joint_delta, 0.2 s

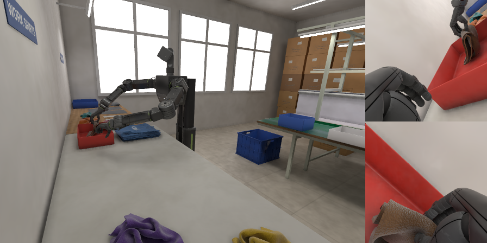R joints 88 46 -119 82 52 -33 65, 629 -279 112, 4 0 -100, 100 1 4, 6, tips 14 34 102, 18 54 105, 3 53 105, -10 49 103, -23 49 92. L joints 55 46 -71 77 130 -29 -71, 608 148 138, 25 -40 -88, -47 75 -47, 40, tips 13 -13 104, 18 -66 105, 3 -66 105, -11 -66 102, -23 -68 92. Torso joints 793. Base. Camera 711 1370 514, -48 -84 -24, -87 49 3

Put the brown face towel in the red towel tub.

R525499498499548487461494t501512495i500489496m500496498r500499500l500500500 L494495512502507490484501t500500500i500500500m500500500r500500500l500500500 B500500500
